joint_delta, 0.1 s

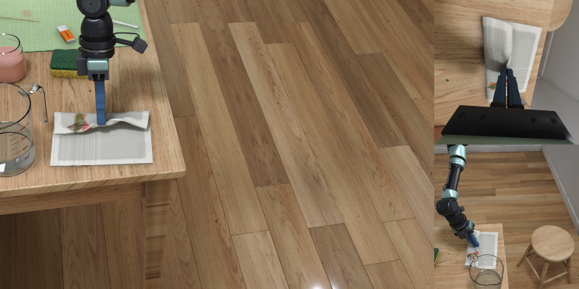R joints -45 28 109 76 -8 -72 -12, 400 -89 800, 26 22 -94, 73 60 34, 2. Torso joints 811. Camera 1018 462 1649, -61 -28 -74, -52 84 11

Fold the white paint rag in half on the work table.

R509518472474478524530498
